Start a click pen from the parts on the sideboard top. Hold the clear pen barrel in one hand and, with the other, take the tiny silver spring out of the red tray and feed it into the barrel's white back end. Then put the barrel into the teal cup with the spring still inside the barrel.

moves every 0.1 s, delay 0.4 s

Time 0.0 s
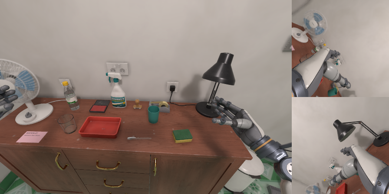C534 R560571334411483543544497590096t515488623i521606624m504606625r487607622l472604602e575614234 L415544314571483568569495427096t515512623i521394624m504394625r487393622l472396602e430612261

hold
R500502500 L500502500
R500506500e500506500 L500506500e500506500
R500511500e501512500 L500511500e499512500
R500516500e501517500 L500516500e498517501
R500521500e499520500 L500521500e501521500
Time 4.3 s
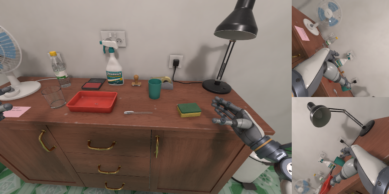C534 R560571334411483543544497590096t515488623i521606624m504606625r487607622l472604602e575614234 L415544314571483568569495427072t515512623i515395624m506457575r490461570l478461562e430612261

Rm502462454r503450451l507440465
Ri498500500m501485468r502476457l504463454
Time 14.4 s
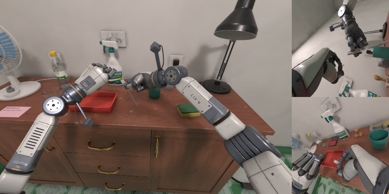C534 R478565363409540489499523597000t518535606i519552608m506545565r490542557l478541552e561568295 L468552368531507595427566519000t517460606i519449608m507456564r490458558l478459552e420598275

hold
hold
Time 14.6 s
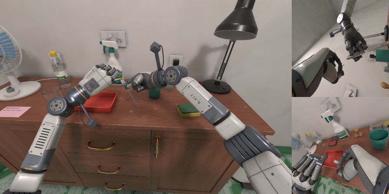C534 R478565363409541489499523597000t518535606i519552608m506545565r490542557l478541552e561568295 L472551367536499593427562529000t517460606i519449608m507456564r490458558l478459552e425600276

hold
Rt499501500i501495497
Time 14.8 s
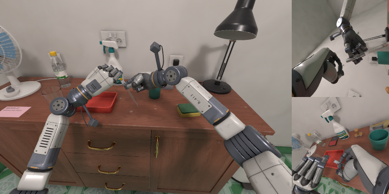C534 R478565363409541489499523597000t518535606i519552608m506545565r490542557l478541552e561568295 L473550367538496592427560533000t517460606i519449608m507456564r490458558l478459552e426600277

hold
hold
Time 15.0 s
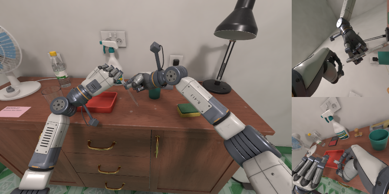C534 R478565363409541489499523597000t518535606i519552608m506545565r490542557l478541552e561568295 L473550367538495592427560533000t517460606i519449608m507456564r490458558l478459552e426600277

L502503496502498496500
L504505492503497492500
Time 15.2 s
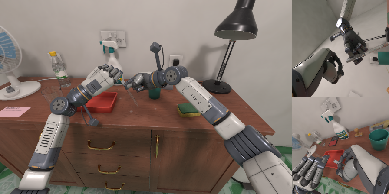C534 R478565363409541489499523597000t518535606i519552608m506545565r490542557l478541552e561568295 L473550367538495592427560533000t517460606i519449608m507456564r490458558l478459552e426600277

L504505494502498494500
L502504498501499497500
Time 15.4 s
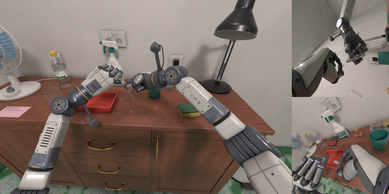C534 R478565363409541489499523597000t517535606i519552608m506545565r490542557l478541552e561568295 L473550367538496592427560533000t517460606i519449608m507456564r490458558l478459552e426600277

hold
hold
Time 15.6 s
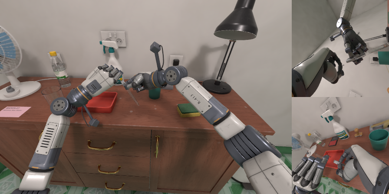C534 R478565363409541489499523597000t517535606i519552608m506545565r490542557l478541552e561568295 L474551366537492593429562533000t517460606i519449608m507456564r490458558l478459552e429604274

hold
hold
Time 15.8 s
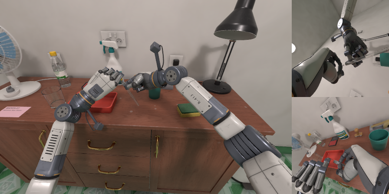C534 R478565363409541489499523597000t517535606i519552608m506545565r490542557l478541552e561568295 L474552365535490593431564533000t517460606i519449608m507456564r490458558l478459552e431606273

hold
hold
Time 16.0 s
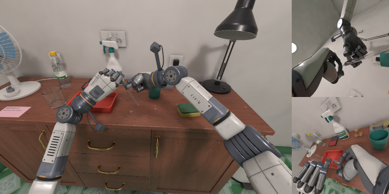C534 R477565363409541489499523597000t517535606i519552608m506545565r490542557l478541552e561568295 L475552365535489593431565533000t517460606i519449608m507456564r490458558l478459552e431606273

hold
L500501498
